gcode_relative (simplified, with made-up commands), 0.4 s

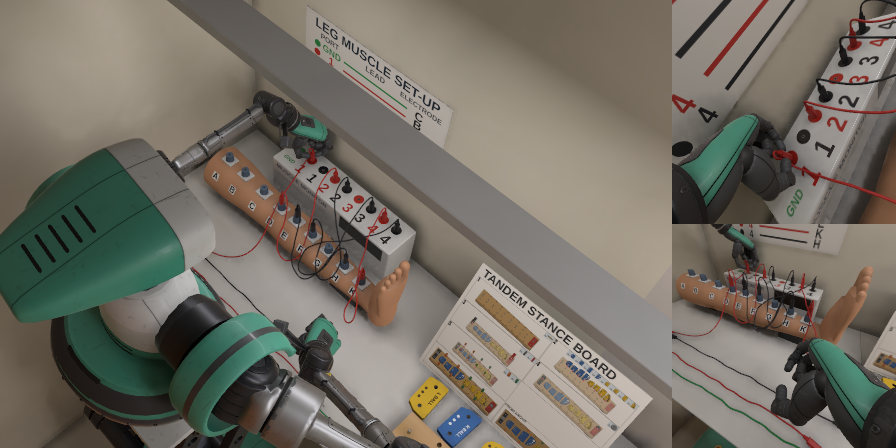R 278 -79 938, -7 50 -86, 99 14 0, 11, tips 17 28 106, 17 66 108, 6 44 74, -10 40 66, -22 39 60. L 635 263 963, 0 0 -100, -86 51 0, 3, tips 17 -33 107, 18 -58 108, 6 -44 74, -10 -40 66, -21 -39 60. Base. Camera -258 -614 2420, 44 38 -81, 71 -70 6

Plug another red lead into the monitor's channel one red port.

T1 G91 G1 X0.0 Y0.0 Z0.0 A0.0 B0.0 C0.0 S11.6
T2 G91 G1 X0.0 Y0.0 Z0.0 A0.0 B0.0 C0.0 S0.0
T2 M100 (thumb) 0.4 -6.6 -4.6
T2 M100 (index) 1.8 6.0 -4.1
T2 M100 (middle) 0.0 0.0 -1.5
T2 M100 (ring) 0.1 0.1 -1.5
T2 M100 (little) -0.2 0.1 -1.9
